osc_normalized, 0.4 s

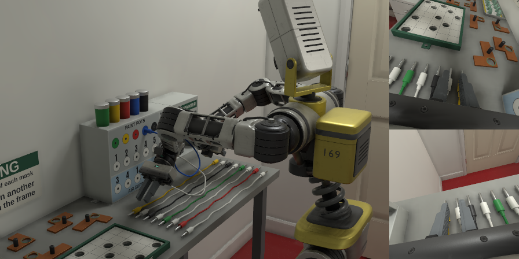R 487 -298 56, -1 -82 -57, -100 1 0, 19. L 491 183 57, 0 82 -57, 100 -1 0, 20. Base. Camera -439 1338 756, 51 -80 -31, -84 -54 0

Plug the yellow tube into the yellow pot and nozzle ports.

[0.112, 0.004, -0.029, -0.002, -0.001, -0.037, 0.65, 0.101, -0.005, -0.024, -0.002, -0.010, 0.027, 0.64, 0.000, 0.000, 0.000]
